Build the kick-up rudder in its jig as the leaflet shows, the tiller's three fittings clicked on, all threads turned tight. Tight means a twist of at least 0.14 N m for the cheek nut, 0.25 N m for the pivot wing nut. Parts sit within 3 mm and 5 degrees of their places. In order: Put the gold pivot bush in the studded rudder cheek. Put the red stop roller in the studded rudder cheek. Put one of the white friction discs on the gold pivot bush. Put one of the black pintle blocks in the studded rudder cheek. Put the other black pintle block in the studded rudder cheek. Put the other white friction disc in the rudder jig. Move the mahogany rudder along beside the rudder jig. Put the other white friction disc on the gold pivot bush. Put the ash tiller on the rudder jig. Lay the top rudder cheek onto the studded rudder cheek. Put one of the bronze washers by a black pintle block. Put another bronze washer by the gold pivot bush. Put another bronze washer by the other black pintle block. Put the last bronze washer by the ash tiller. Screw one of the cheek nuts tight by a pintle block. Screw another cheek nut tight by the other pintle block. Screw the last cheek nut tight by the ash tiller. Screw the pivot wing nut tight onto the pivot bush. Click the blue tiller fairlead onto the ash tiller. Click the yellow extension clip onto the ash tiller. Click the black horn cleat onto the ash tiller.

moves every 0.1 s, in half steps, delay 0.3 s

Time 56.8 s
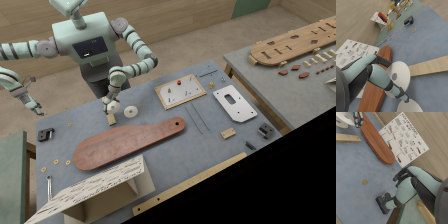C559 R327674358500600500560500420025t514513591i514565591m505537562e250626417 L417688376497600495554505584080t512512603i518413605m504413605e470672453

L598498550502494499500
L598498552503494501500
L598500552503492501500
L599500549500492500500e530498570
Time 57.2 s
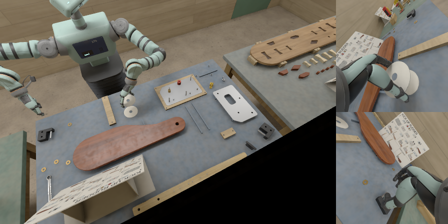C559 R327674358500600500560500420025t514513591i514565591m505537562e250626417 L441687388498600496549505587080t512512603i518413605m504413605e482672469

L599498549500492500500e524498568
L600498551502492499500e521492565
L600500551502492499500
L598500550501492497500
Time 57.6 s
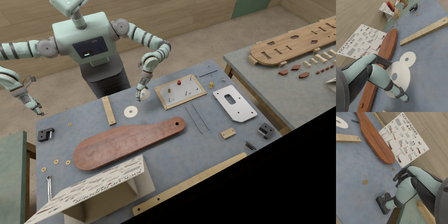C559 R327674358500600500560500420025t514513591i514565591m505537562e250626417 L460687397497600495545506589080t512512603i518413605m504413605e489671486

L598500550501492497500
L589506545502494499500
L575518538500494500500
L553526529500494500500
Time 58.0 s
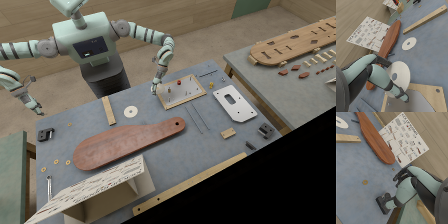C559 R327674358500600500560500420025t514513591i514565591m505537562e250626417 L482688408498600495539505592080t512512603i518413605m504413605e492668500

L527530516
L510524507
L501510502
L498500501
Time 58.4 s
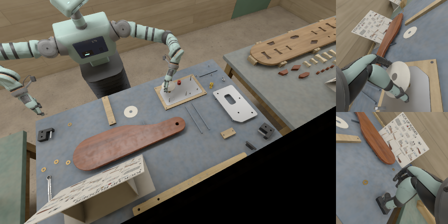C559 R327674358500600500560500420025t514513591i514565591m505537562e250627417 L495694414498600495536505593080t512512603i518413605m504413605e492669506

hold
hold
hold
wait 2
L496498502
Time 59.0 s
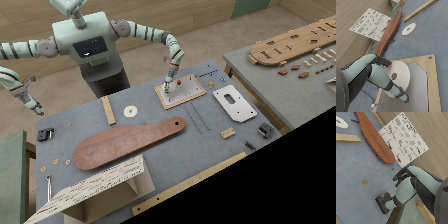C559 R327674358500600500560500420025t514513591i514565591m505537562e250627417 L495695414498600496536505593080t512512603i518413605m504413605e492670506

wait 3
L497498503
L496498506
L496500506e497508497
L497504503e496512495
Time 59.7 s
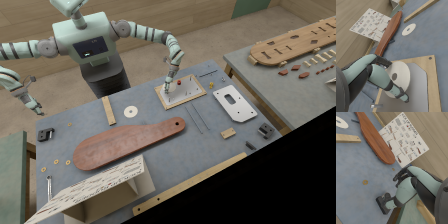C559 R327674358500600500560500420025t514513591i514565591m505537562e250627417 L494695414498600496536505593080t512512603i518413605m504413605e492670506

L498512501
L498520501
L499522503
L499522503
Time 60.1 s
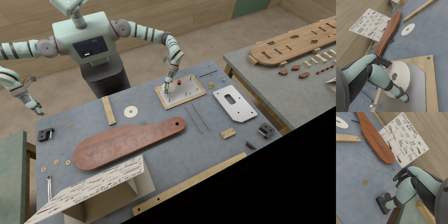C559 R327674358500600500560500420025t514513591i514565591m505537562e250627417 L494697415498600496536505593080t512512603i518413605m504413605e491672507

L499520503
L499518503
L501516502
L501516502
